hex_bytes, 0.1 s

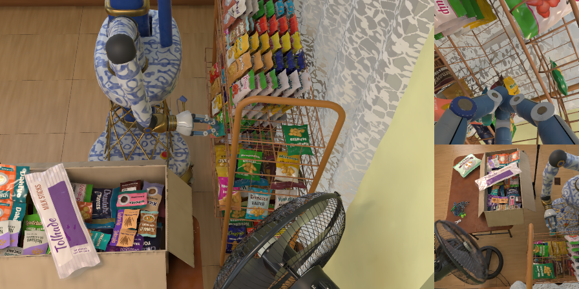R 52 1509 1257, 96 20 19, 26 -49 -83, 2, tips 0 -7 148, -6 2 143, -15 3 151. Camera 1638, 3 79 61, 100 -4 0

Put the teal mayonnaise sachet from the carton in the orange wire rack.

81C7CA88D7948A37F1FFF800800800800800800800800800
